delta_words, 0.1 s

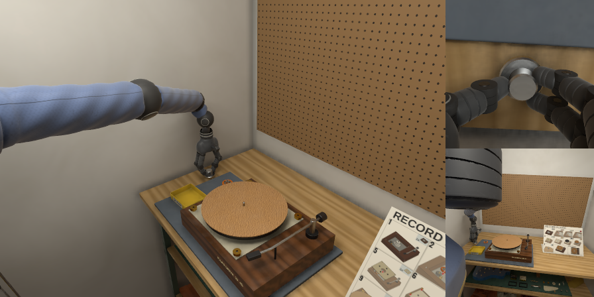R -102 761 1233, 0 100 0, -82 0 -57, 20, tips 0 -22 176, 15 23 178, -15 18 177. Base. Camera 796, -2 47 88, 100 5 0

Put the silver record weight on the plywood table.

R up 2 near 2 close 15t500515494i500484494m500491497 B500500500
